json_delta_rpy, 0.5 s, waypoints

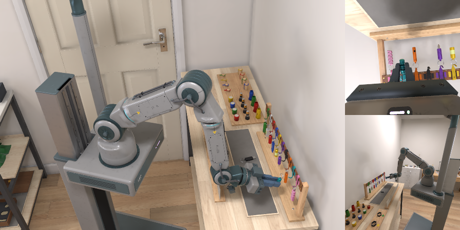R 673 64 122, 86 36 -36, -38 92 2, 13. Base. Camera 685 -926 1218, -30 73 -62, 94 32 -7

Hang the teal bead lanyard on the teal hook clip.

{"arm": {"position": {"x": 32.9, "y": 14.1, "z": -16.8}, "rotation": {"roll": 0.0, "pitch": -0.1, "yaw": -0.1}, "grip": 0.00}}
